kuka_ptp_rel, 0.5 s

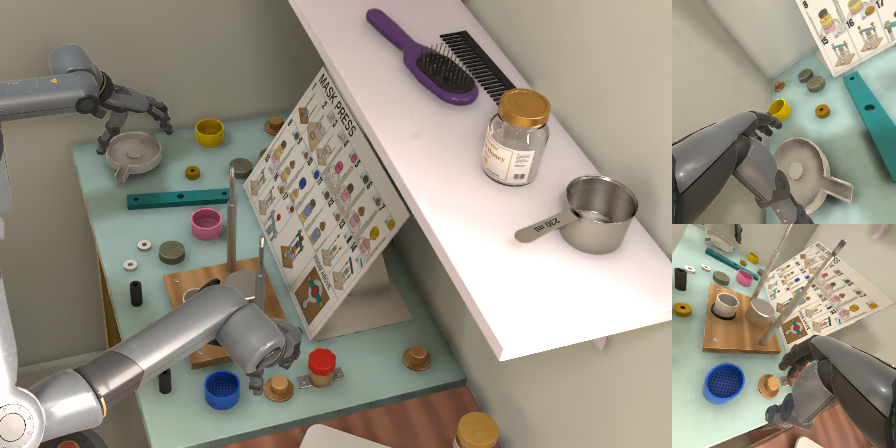R joints -6 45 -20 112 55 -53 -28, 458 -237 81, 0 1 -100, 64 77 0, 54, tips 16 11 123, 27 82 125, 6 82 125, -13 40 67. L joints -29 15 5 112 10 -48 13, 374 418 44, 0 0 -100, -96 -30 0, 96, tips 17 24 116, 30 -118 116, 6 -120 117, -19 -119 114. Torso joints 762. Base. Camera 139 -1202 1350, 29 67 -68, 94 -32 8

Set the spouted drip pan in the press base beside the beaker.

R: GRIP(54.5)
L: PTP_REL {A1 1.36, A2 -0.93, A3 -0.58, A4 -5.33, A5 -0.83, A6 4.04, A7 -0.52}
L: SET_middle({middle_x 0.0, middle_y 1.2, middle_z 0.2})
